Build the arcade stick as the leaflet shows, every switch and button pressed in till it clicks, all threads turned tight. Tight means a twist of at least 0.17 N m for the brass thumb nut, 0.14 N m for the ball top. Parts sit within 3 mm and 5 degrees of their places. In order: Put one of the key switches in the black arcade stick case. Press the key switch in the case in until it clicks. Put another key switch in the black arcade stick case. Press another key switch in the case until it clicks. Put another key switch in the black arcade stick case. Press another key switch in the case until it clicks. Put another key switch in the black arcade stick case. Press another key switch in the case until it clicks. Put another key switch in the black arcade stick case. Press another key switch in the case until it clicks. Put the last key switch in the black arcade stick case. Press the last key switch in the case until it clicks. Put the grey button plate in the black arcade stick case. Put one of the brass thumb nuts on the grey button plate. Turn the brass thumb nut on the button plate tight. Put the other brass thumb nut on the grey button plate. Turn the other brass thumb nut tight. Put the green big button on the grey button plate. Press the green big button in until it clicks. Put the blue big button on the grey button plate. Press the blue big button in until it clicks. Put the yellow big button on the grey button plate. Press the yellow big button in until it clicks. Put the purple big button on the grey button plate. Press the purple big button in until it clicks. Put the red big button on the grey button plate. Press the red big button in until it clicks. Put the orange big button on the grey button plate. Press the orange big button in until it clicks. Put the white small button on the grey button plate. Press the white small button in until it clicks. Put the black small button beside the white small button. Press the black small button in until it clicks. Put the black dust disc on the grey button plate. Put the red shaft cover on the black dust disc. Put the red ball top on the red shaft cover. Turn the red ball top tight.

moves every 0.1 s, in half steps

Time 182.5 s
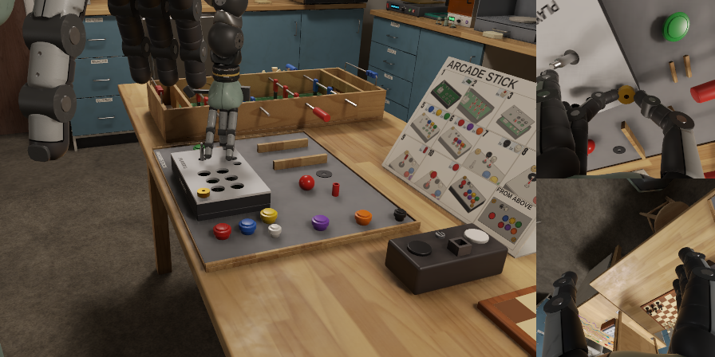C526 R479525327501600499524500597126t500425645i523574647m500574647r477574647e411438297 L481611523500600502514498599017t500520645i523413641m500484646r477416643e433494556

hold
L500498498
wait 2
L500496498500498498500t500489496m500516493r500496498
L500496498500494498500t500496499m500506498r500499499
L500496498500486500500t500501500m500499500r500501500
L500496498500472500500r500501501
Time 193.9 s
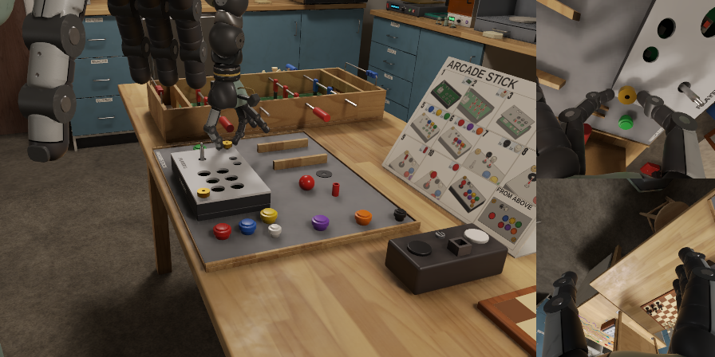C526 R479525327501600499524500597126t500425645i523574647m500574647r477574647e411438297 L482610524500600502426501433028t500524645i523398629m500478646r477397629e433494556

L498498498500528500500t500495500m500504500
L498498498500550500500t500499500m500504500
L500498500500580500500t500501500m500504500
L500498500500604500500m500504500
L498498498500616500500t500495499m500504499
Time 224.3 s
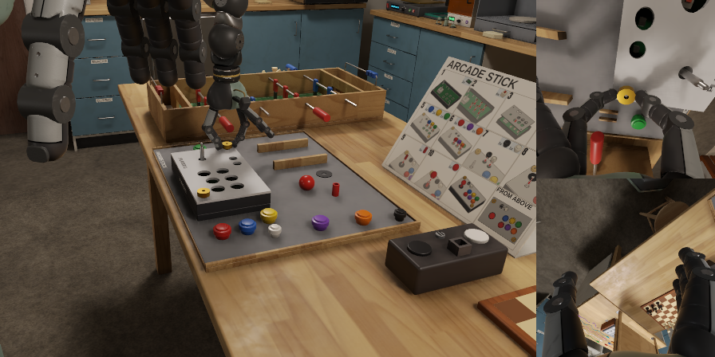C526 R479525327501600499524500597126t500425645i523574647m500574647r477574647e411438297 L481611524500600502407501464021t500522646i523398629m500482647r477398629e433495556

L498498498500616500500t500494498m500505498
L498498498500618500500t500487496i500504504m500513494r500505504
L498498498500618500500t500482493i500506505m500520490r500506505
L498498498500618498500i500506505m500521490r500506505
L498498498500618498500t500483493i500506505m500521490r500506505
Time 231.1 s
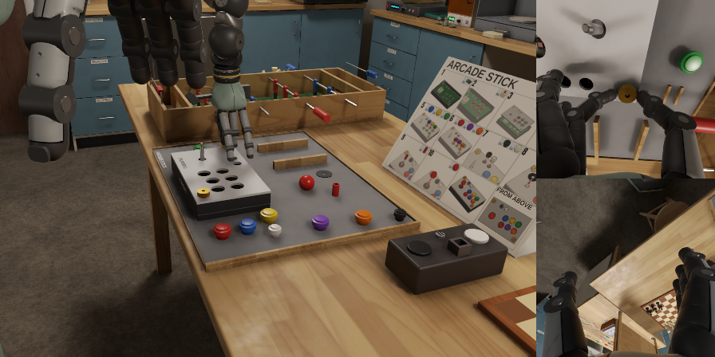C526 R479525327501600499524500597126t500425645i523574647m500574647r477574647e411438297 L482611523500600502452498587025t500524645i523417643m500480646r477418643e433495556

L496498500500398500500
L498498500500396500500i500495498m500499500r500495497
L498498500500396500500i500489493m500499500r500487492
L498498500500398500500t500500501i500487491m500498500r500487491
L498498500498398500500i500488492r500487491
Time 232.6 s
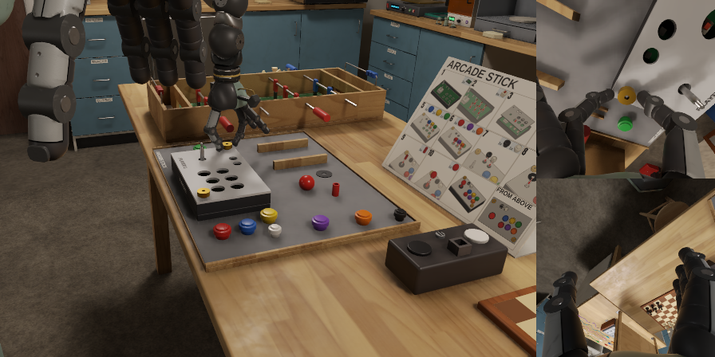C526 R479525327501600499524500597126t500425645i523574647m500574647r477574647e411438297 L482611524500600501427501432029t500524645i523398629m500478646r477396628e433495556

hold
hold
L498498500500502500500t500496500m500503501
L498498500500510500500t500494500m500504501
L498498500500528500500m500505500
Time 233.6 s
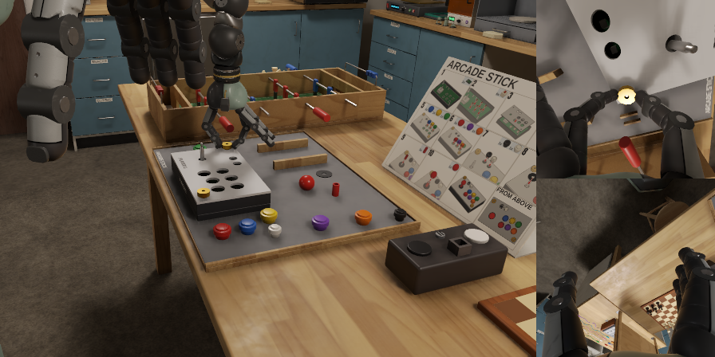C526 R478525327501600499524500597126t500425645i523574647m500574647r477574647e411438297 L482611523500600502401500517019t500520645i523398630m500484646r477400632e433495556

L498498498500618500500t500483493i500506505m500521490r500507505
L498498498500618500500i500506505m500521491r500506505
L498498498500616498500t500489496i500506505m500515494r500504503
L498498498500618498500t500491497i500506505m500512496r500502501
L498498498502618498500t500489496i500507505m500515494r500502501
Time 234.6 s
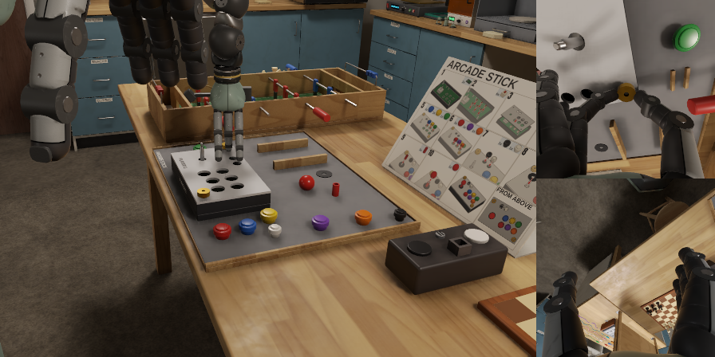C526 R479525327501600499524500597126t500425645i523574647m500574647r477574647e411438297 L482611523501600503492497600018t500520645i523413641m500484646r477416643e433495556

Li500503502r500502501
hold
L496498498500500500500t500489496i500503502m500514495
Li500501500r500501500
Lr500502501
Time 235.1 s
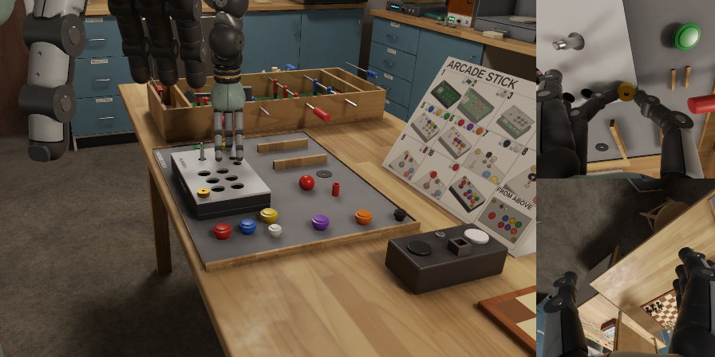C526 R479525327501600499524500597126t500425645i523574647m500574647r477574647e411438297 L482611523501600503493497600017t500519645i523416643m500484646r477418644e433495556

Lm500513495
L498498498500500500500i500503501r500503501
hold
Li500505502
Li500504502r500501500
Lt500491497m500512496
L492498499500498500500t500496499i500499500m500505498
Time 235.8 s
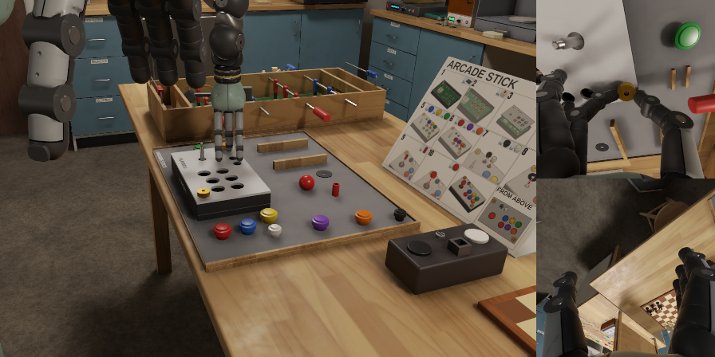C526 R479525327501600499524500597126t500425645i523574647m500574647r477574647e411438297 L482611523501600503493497600017t500519645i523421645m500484646r477422645e433496556

L490498499500496502500t500501500i500498499m500499500r500499500
L488498499500494502500
Lt500501500
Lm500500499
L496498500500496500500t500501500m500499500
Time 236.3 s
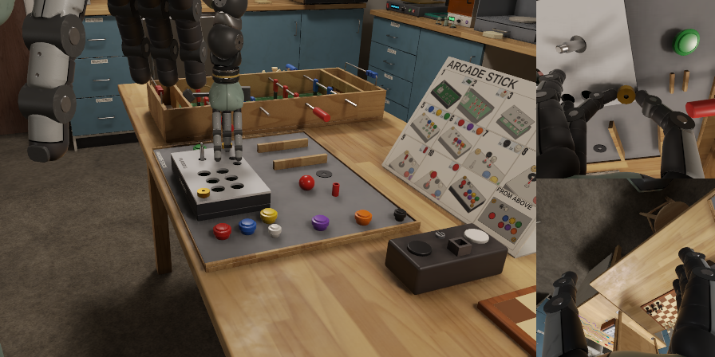C526 R479525327501600499524500597126t500425645i523574647m500574647r477574647e411438297 L481611523500600502490498600022t500522645i523419644m500482646r477421645e433495556

L498498500500490500500t500503500m500497500
L500498500500482500500t500504499m500497500
L500498498500456500500t500502500
L498498498500426500500i500490494r500490494
L498498500500408500500i500485491m500499500r500486492
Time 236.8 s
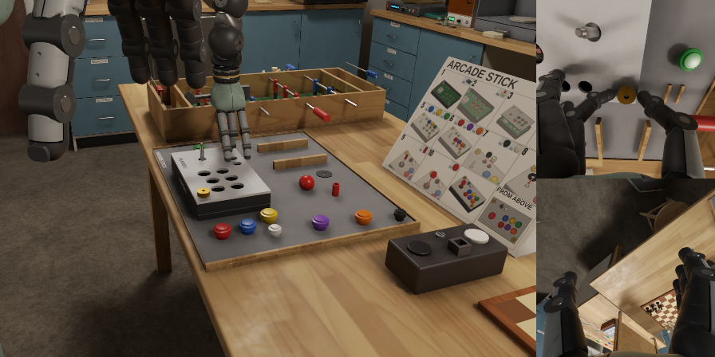C526 R479525327501600499524500597126t500425645i523574647m500574647r477574647e411438297 L481611523500600502457498590028t500525645i523418643m500478646r477419644e433495556

L498498500500406500500i500484490r500484490
L498498500500432500500i500487491r500486490
L498498500500472500500i500492494r500490492
Li500495496r500493495
L498498498500500500500
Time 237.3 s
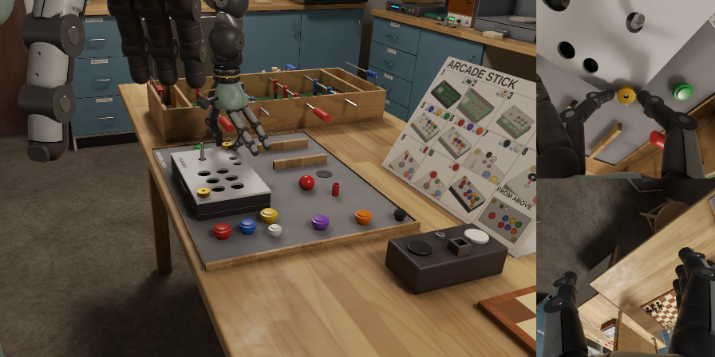C526 R479525327501600499524500597126t500425645i523574647m500574647r477574647e411438297 L481611524500600502420499561029t500524645i523399631m500478646r477400631e433495556

hold
Lt500498499i500499499r500499499
Lt500495499m500504500
Lt500494500
L496498498500502500500m500504500
Lt500501500m500504500
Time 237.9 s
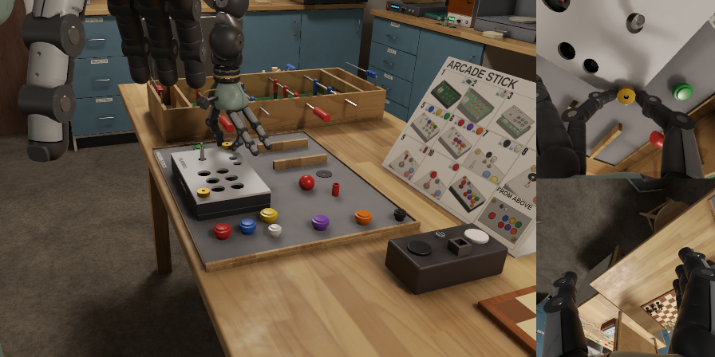C526 R479525327501600499524500597126t500425645i523574647m500574647r477574647e411438297 L481611523500600502421499561022t500521645i523399630m500481646r477397629e433496556

L498500498500502500500m500501500
Lt500491497i500500499m500512496r500502502
L496500500502502500500t500478491i500502502m500527487r500506505
Lt500469485i500505504m500539476
L498500500500506500500i500506505r500506505
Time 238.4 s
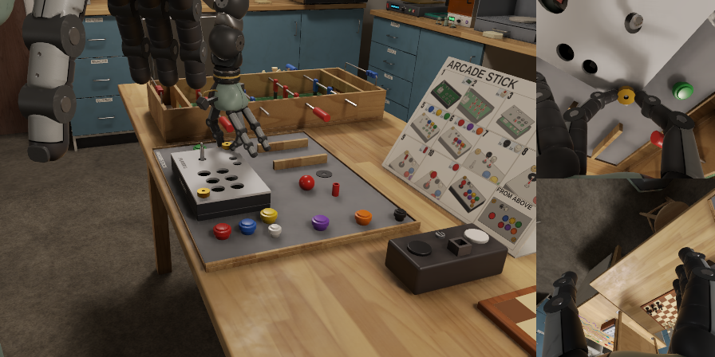C526 R479525327501600499524500597126t500425645i523574647m500574647r477574647e411438297 L481612523500600503422498562018t500520645i523402633m500484646r477402633e433496556

L498498498500514500500t500472486i500507505m500537478r500506505
L496498498500518498500t500470485i500507505m500539476r500506505
L496498498500520498500t500471485r500507505
L496498498500516500500i500506503
L496498498500496500500i500505503
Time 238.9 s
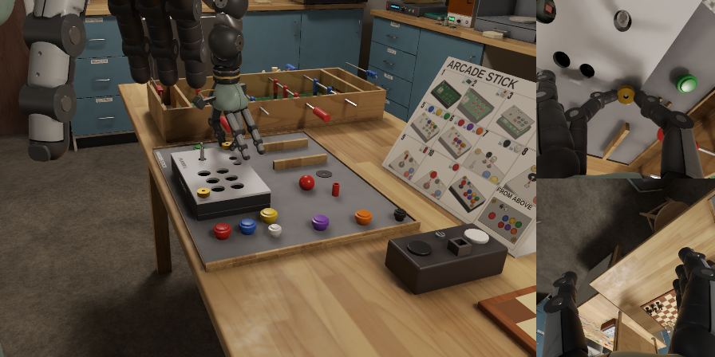C526 R479525327501600499524500597126t500425645i523574647m500574647r477574647e411438297 L482612524500600503431498572017t500519644i523411640m500484645r477410639e433496556

Li500505503r500503502
Li500506503r500504502
Li500504502
hold
Lt500479491i500501500m500529485r500501501
L496496496t500494498i500499500m500509497r500499500
Lt500501500m500500501
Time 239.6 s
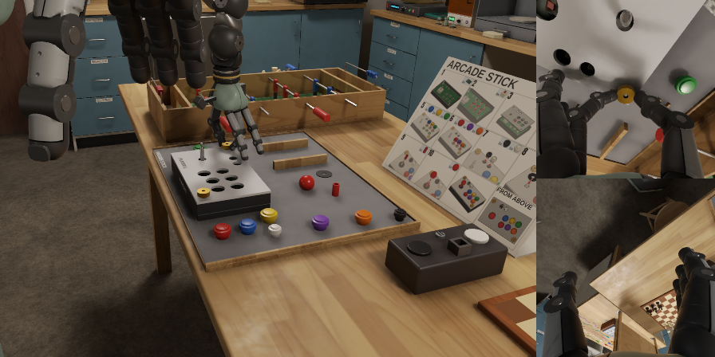C526 R479525327501600499524500597126t500425645i523574647m500574647r477574647e411438297 L481611524500600503428498570019t500520645i523418643m500483646r477414642e433496556

L496496498m500499500
hold
Lt500500499m500500499
Lt500503499m500498499
L498496498t500507500i500493495m500493500r500494496
L498490500t500510500i500490494m500489500r500489492
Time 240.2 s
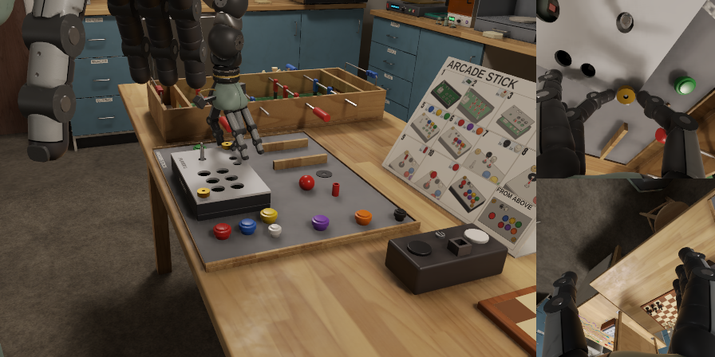C526 R479525327501600499524500597126t500425645i523574647m500574647r477574647e411438297 L481611523500600503428498570030t500525644i523414642m500477646r477412640e433495556

L496470502t500507501i500489493m500492501r500489492
L492454505500504500500i500489492r500489492
L485454511500522500500i500491492r500493494
L477466519500544500500i500492493r500495496
L473480522500566500500i500494494r500497497
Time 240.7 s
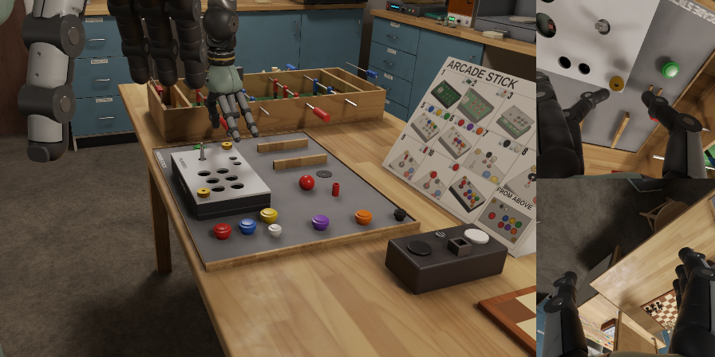C526 R479525327501600499524500597126t500425645i523574647m500574647r477574647e411438297 L478602527501600503447498584041t500530645i523402633m500471647r477400632e432483557

L473490522500578500500i500494495
L470496526498582500500i500497498
L468498528498582500500r500496497
L464498530500584500500i500498498
L466498530500582500500i500498498r500497497
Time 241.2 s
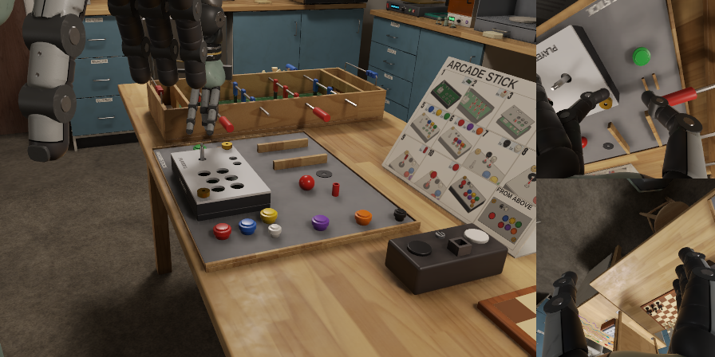C526 R479525327501600499524500597126t500425645i523574647m500574647r477574647e411438297 L470601534501600502521498598041t500530645i523399630m500471647r477398629e431470555

L466498528500582500500r500499499
L468500526500580500500
L473508522500570500500
L477516519500556500500
L483528511500532500500
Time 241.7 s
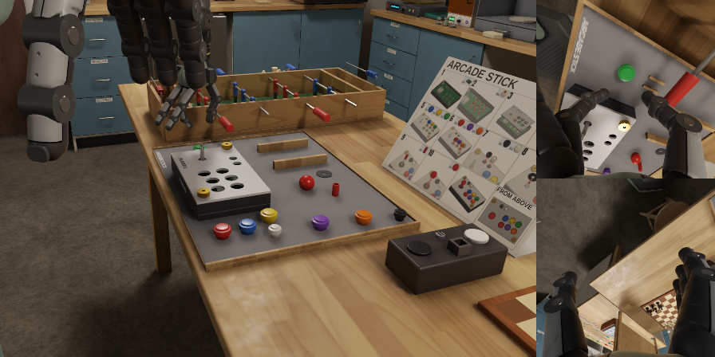C526 R479525327501600499524500597126t500425645i523574647m500574647r477574647e411438297 L464604540500600502575499566041t500530645i523398629m500471647r477397629e432464553

L490534505
L496522502
hold
hold
L496498498
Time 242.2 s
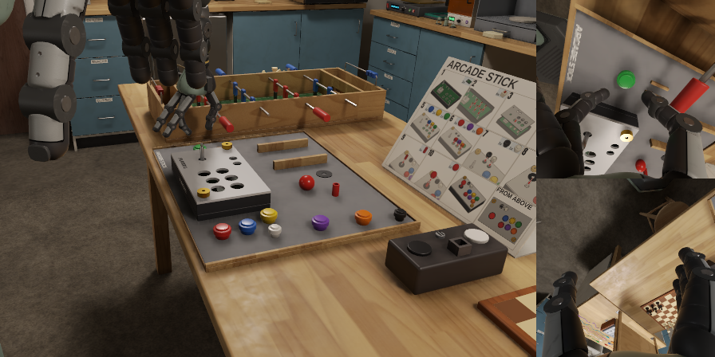C526 R479525327501600499524500597126t500425645i523574647m500574647r477574647e411438297 L463608541500600502576499565041t500530645i523398629m500471647r477397629e432469554

hold
L498502500
L498516500
L498532498
L498540498
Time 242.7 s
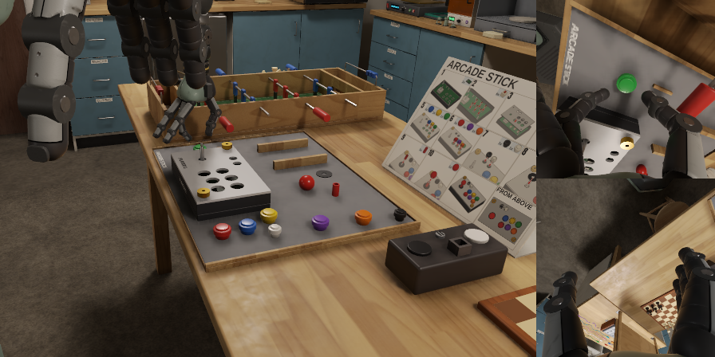C526 R479525327501600499524500597126t500425645i523574647m500574647r477574647e411438297 L463613541500600502576499565041t500530645i523398629m500471647r477397629e432473555

L498542500
L498534500
L496524498
L496510498
hold
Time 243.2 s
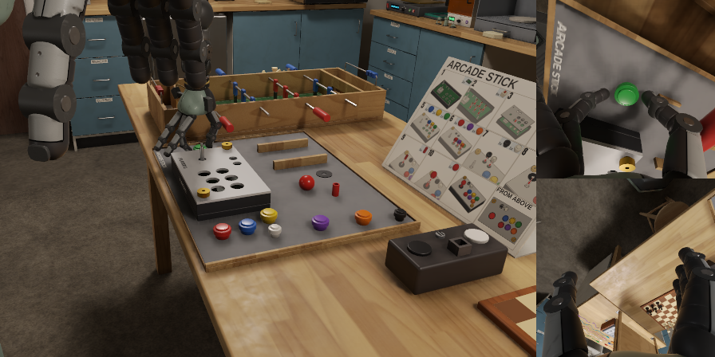C526 R479525327501600499524500597126t500425645i523574647m500574647r477574647e411438297 L463620541500600502576499565041t500530645i523398629m500471647r477397629e432481557

hold
L498500498t500498500m500502500
L500502500t500495500m500505500
Lt500495500
Lt500495500m500505500
Lt500495500m500505500
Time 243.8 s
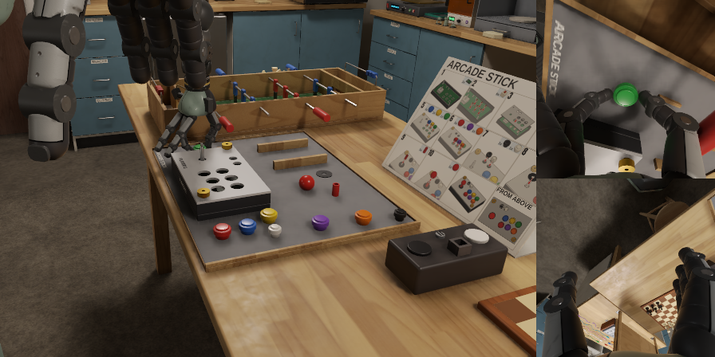C526 R479525327501600499524500597126t500425645i523574647m500574647r477574647e411438297 L463621541500600502576499565031t500525645i523398629m500476647r477397629e432482557

L498494498t500495500m500505500
L496480498t500498499m500504499
L496462498t500493497i500504503m500511496r500504504
L498438494t500489496i500506505m500518493r500506505
L503422486t500487496i500506505m500519493r500506505
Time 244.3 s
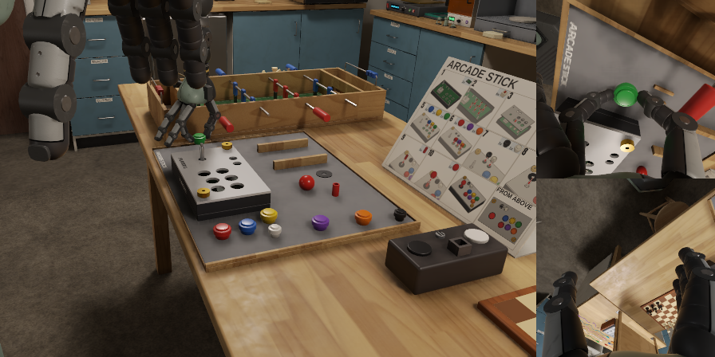C526 R479525327501600499524501597126t500425645i523574647m500574647r477574647e411438297 L463611540500600502576498565027t500524645i523402633m500478646r477401632e432474556

L510418469500496498500t500487496i500506505m500519493r500506505
L517426449500492500500i500506505r500506505
L524450433500480500500i500507505r500506505
L527476426500470500500i500507504r500506504
L531490414500468500500i500507504r500504503
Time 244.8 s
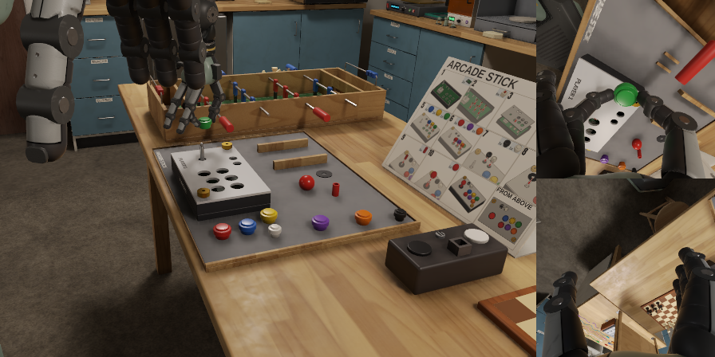C526 R478525326501600499524500597126t500425645i523574647m500574647r477574647e411438297 L470598524501600503564497577027t500523645i523412640m500478646r477410639e432467554

L534496406500468500500i500507504r500503502
L534500406500470500500i500507504r500503502
L531498414500472500500i500507503r500501501
L527498426500476500500e513658481
L520498441500482500500i500504502e524612471
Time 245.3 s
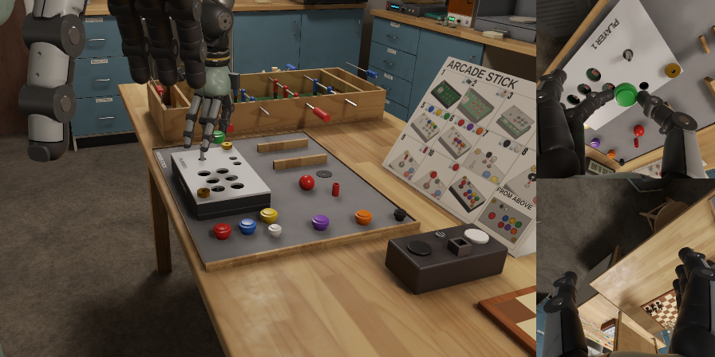C526 R479525327501600499524500597126t500425645i523574647m500574647r477574647e411438297 L478598501501600501541498591027t500523645i523421644m500478646r477412640e434503555

L517498451502486500500e538560472
L513500453502488502500e548528473
L515500451500488500500e554508471
L517498449500484500500e558500470
L519498449500482500500e560498466
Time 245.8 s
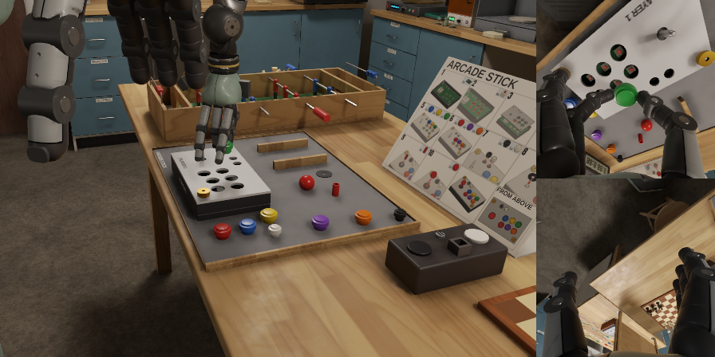C526 R479525327501600499524500597126t500425645i523574647m500574647r477574647e411438297 L483598488500600502528498596027t500523645i523422645m500478646r477412641e446510548

L519498447500484500500e559502462
L520504443500482500500e557510457
L519514445500482500500e551516455
L512528461500488500500e536514466
L505536480e521508479
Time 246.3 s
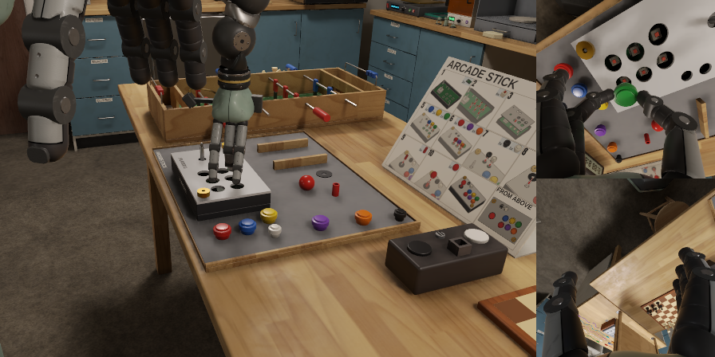C526 R479526326501600499524500597126t500425645i523574647m500574647r477574647e411438297 L488603475500600502515498599027t500523645i523422645m500478646r477412641e460513537

L500524496e508502493
L498506500
hold
hold
L498510498
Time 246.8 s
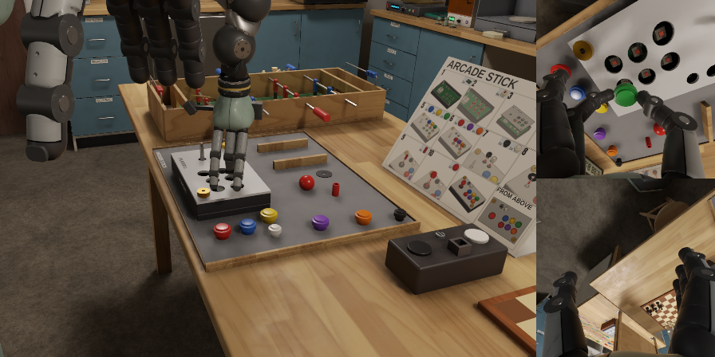C526 R478525327501600499524500597126t500425645i523574647m500574647r477574647e411438297 L488605475500600501515499599027t500523645i523422645m500478646r477412641e461513537

L500520498e506500494
L500520498e508498493
L502514498e506500494
L502510500
L504508500
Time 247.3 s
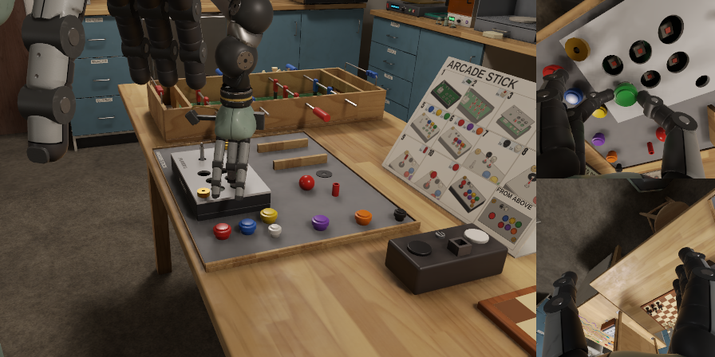C526 R479525326501600499524500597126t500425645i523574647m500574647r477574647e411438297 L489610475500600501515499599027t500523645i523422645m500478646r477412641e462513536

L500508500
L496508500
hold
hold
hold
L498500500t500494498m500510497
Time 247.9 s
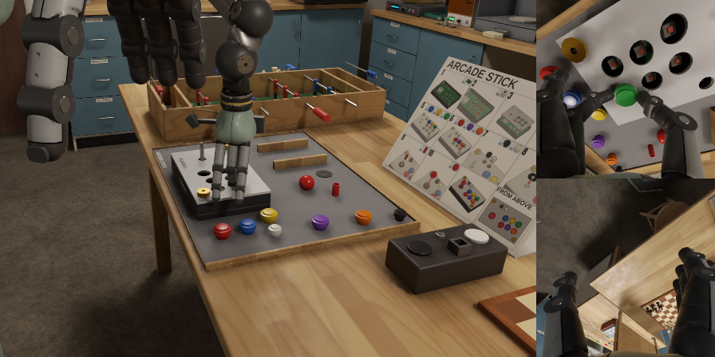C526 R479525326501600499524500597126t500425645i523574647m500574647r477574647e411438297 L489612475500600501515499599027t500523645i523422645m500478646r477412641e462514535

Lt500499500m500501500r500499500
Lt500501500m500499500
hold
Lt500501500m500500499
Lt500501500m500499500r500501501
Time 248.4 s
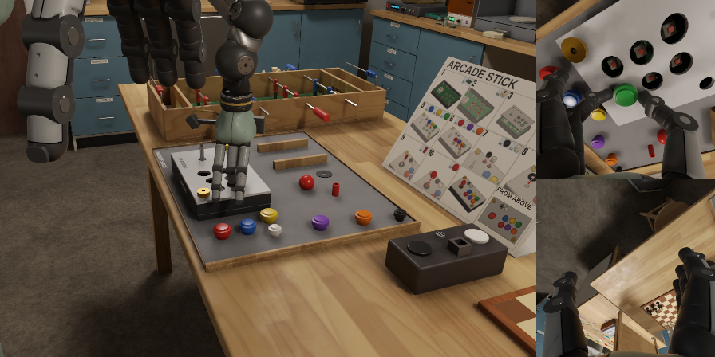C526 R479525326501600499524500597126t500425645i523574647m500574647r477574647e411438297 L489612475500600501515499599031t500525645i523422645m500476646r477412641e462514535

L498496500t500503500m500498500
L498492500t500503500m500498500r500501501
L498482500i500497499r500498499
L498474498i500487493r500493495
L497478488494500500500t500501500i500483490r500491493
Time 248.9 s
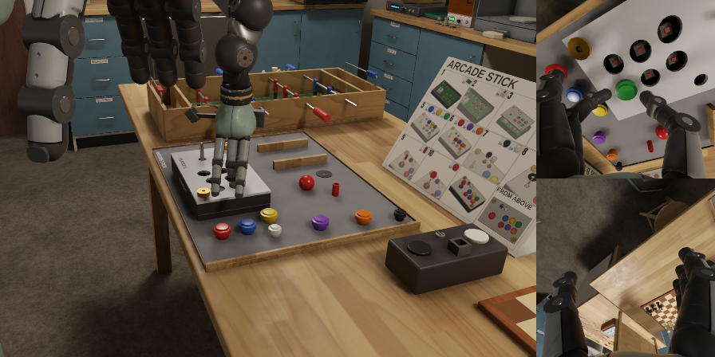C526 R479525327501600499524500597126t500425645i523574647m500574647r477574647e411438297 L489608474500600501515499599036t500528645i523415642m500474646r477410640e462513536

L495486478490500501500i500483489m500499500r500493495
L494492474488500503500i500488491r500489491
L496498474486500501500i500492493
L497504486i500495495r500493494
L496508496i500496497
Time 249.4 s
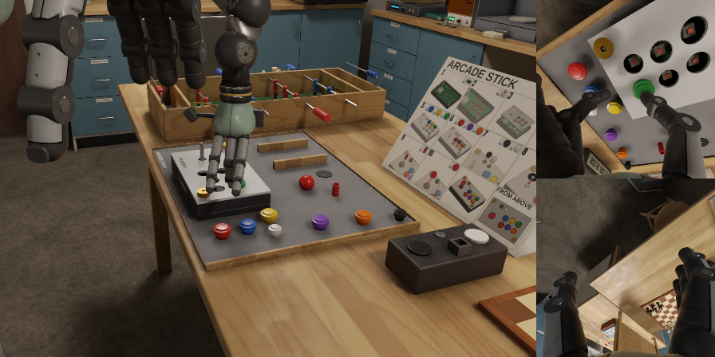C526 R479525326501600499524500597126t500425645i523574647m500574647r477574647e411438297 L489608469499600492514508599037t500528645i523399630m500473646r477402633e461512537

L498510500r500496496
L498512502
L498516504
L498518502
L498518502498500502500t500503501
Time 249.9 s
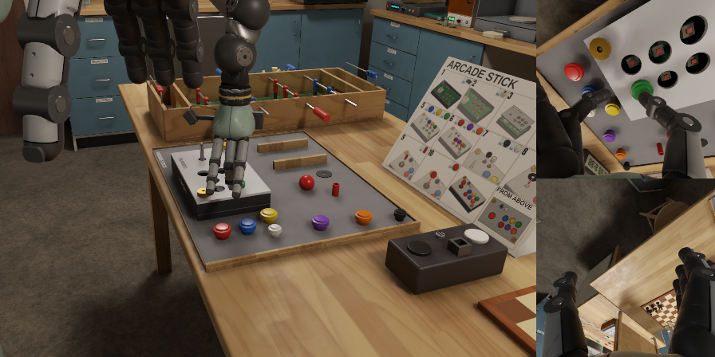C526 R478525326501600500524500597126t500425645i523574647m500574647r477574647e411438297 L489609469500600493514507599035t500526643i523397629m500473646r477402633e461513537

L498516500t500504502
Lt500505503r500496496
Lt500506503
L496512498t500509504m500498501
L496502498t500510504
L498490498m500499500r500496496
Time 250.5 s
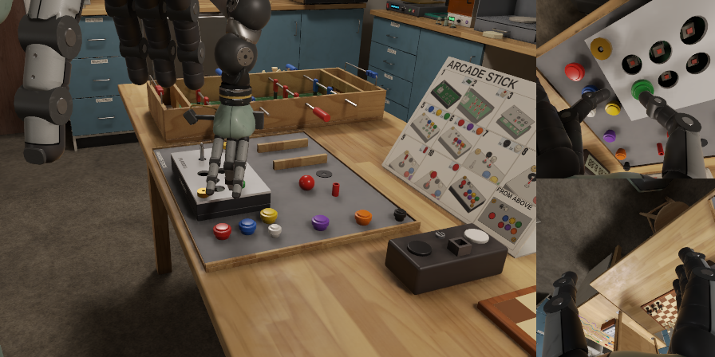C526 R478526326501600500524500597126t500425645i523574647m500574647r477574647e411438297 L489608469499600493514507599038t500527644i523398629m500472647r477402634e461513536

L500478494498500502500t500509503
L505470482502500504500t500504501e523490483
L513478453506502506500t500498499e558490446
L523490427511502511500t500496498r500496496e586488407
L525500421515500513500t500496498e589484389
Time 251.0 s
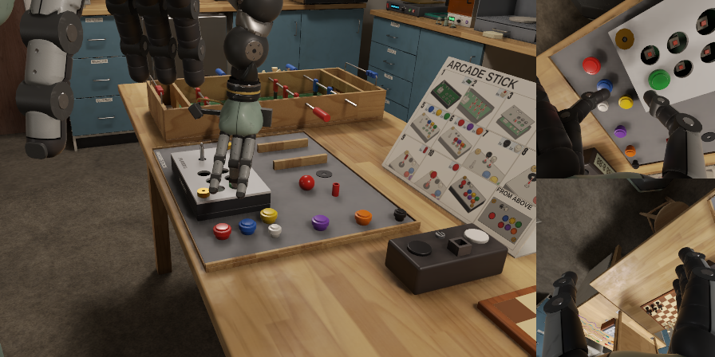C526 R478525327501600499524501597126t500425645i523574647m500574647r477574647e411438297 L492604459494600496515505599043t500533646i523398629m500472646r477403634e472511526

L524506429515500511500e575480390
L515518455e547484423
L505526482r500496497e520494461
L498520498500500500500e507498486
hold
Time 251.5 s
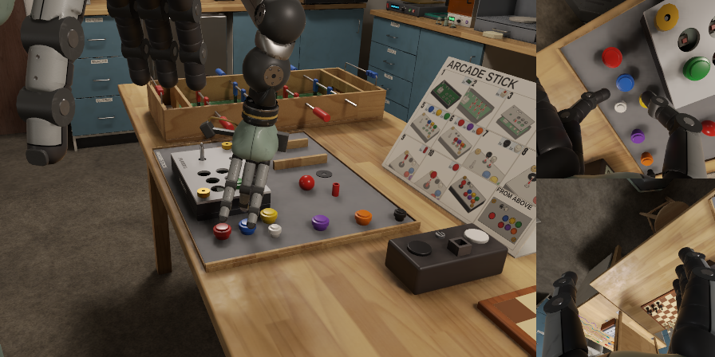C526 R478525326501600500524500597126t500425645i523574647m500574647r477574647e410438297 L496609448488599503515499599040t500530645i523398629m500472646r477402633e483508509

L498500502r500496496
hold
Lr500496497
Lr500498498
L498498502r500496496
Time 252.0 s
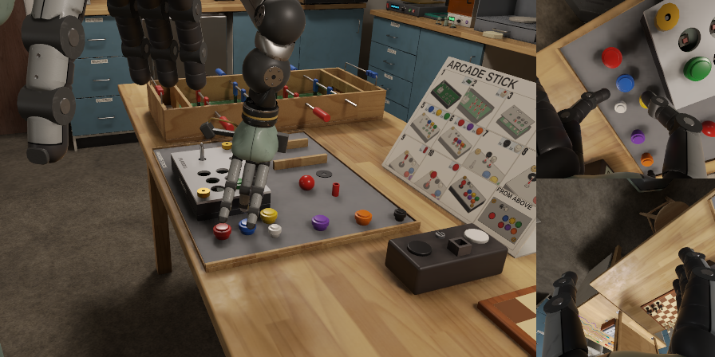C526 R479526326501600500524500597126t500425645i523574647m500574647r477574647e411438297 L496609448488599503515499599040t500530645i523398629m500472646r477399631e483508509

Lr500498498
hold
hold
hold
L500516500
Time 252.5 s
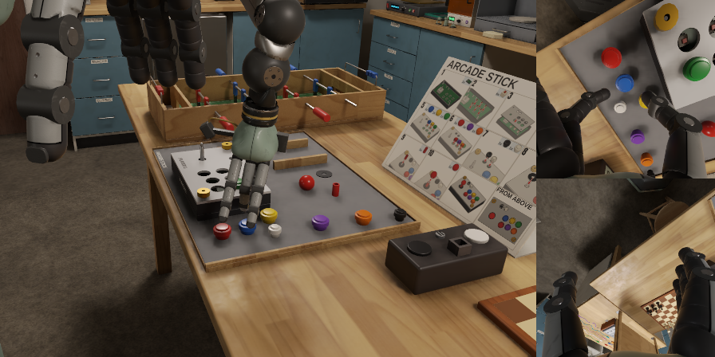C526 R479525326501600500524500597126t500425645i523574647m500574647r477574647e411438297 L496609449488599503515499599040t500530645i523398629m500472646r477397629e483508509

L500534500
L498542500
L498542498498500500500
L498534498
L498526500
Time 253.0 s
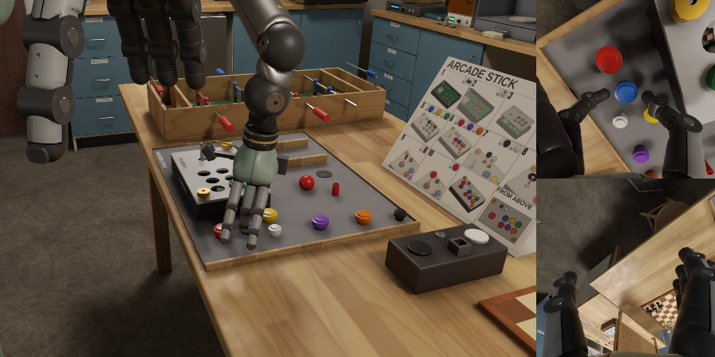C526 R479525326501600499524500597126t500425645i523574647m500574647r477574647e411438297 L496620448488599502515500599040t500530645i523398629m500472646r477397629e482513507

L498514502
hold
hold
hold
L498498500t500496500m500503500
L498500500t500495500m500505500
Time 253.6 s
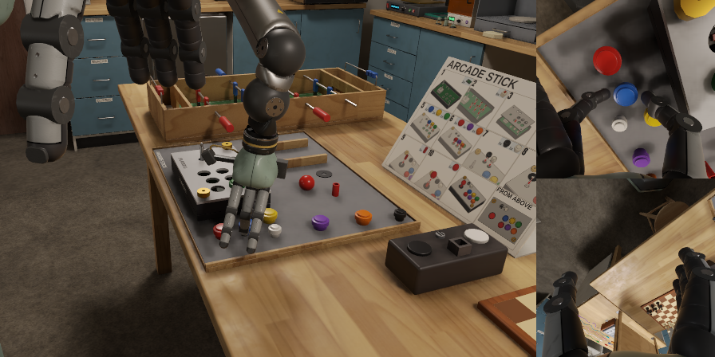C526 R478525326501600500524500597126t500425645i523574647m500574647r477574647e411438297 L496621449488599502515500599038t500529645i523398629m500473646r477397629e482514507

Lt500495500
Lt500495500m500505500
Lt500495500m500505500
L498496500t500499500m500501500
L498482500t500496499m500507498r500502502
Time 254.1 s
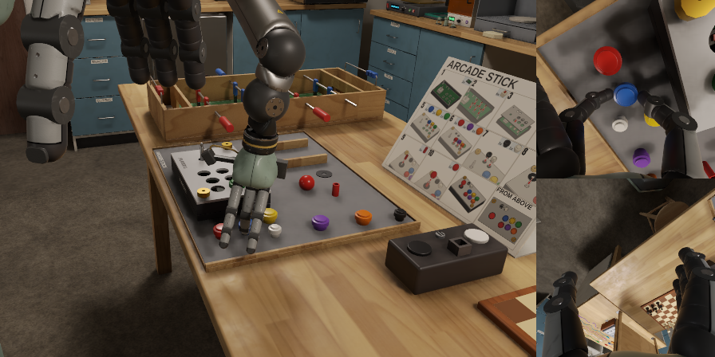C526 R479525326501600499524500597126t500425645i523574647m500574647r477574647e411438297 L496621449488599502515500599030t500525645i523398629m500477647r477397629e482514506

L498464502t500491497i500504503m500514495r500506505
L496442508t500487496i500507506m500520493
L491428517500496500500m500518493r500506505e502450524
L486432535500480500500t500486495i500506505m500519493r500506505e496442538
L481448551500462500500i500506505r500506505
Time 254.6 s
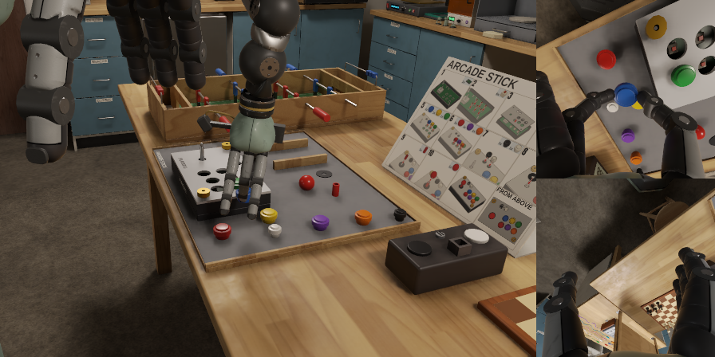C526 R478525326501600500524500597126t500425645i523574647m500574647r477574647e411438297 L494606454489599501505500600027t500523645i523405636m500479646r477405636e481504513

L478468561500440500500i500506505r500507505
L478482567500424500500t500487496r500507504
L473492574500420502500
L471498582500418502500i500501501r500505503
L469500586500418500500r500507504
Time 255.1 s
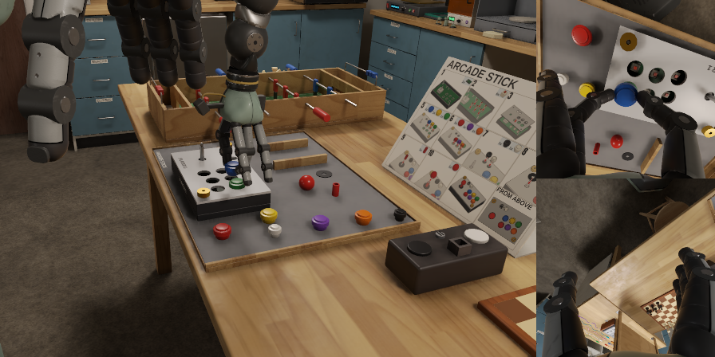C526 R479525327501600500524500597126t500425645i523574647m500574647r477574647e411438297 L487602474491599493438500578027t500523645i523412640m500479646r477414641e466501536

L469498584500420500500
L469498578500424500500
L476500567500434500500
L483510545500456500500
L491520521500482500500
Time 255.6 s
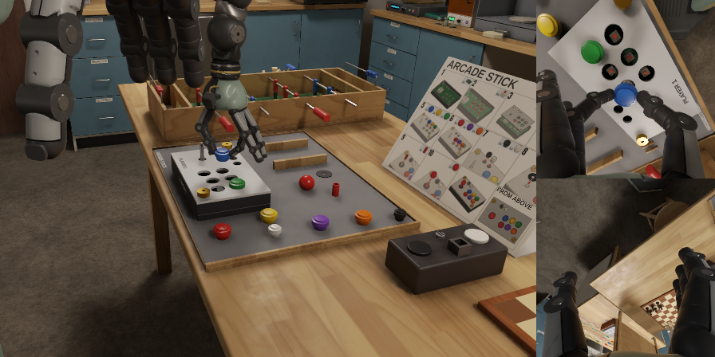C526 R478525327501600499524500597126t500425645i523574647m500574647r477574647e411438297 L481604491497599490406500533027t500523645i523411640m500479646r477419644e446497550

L496514508500496500500
L498504502
hold
hold
hold
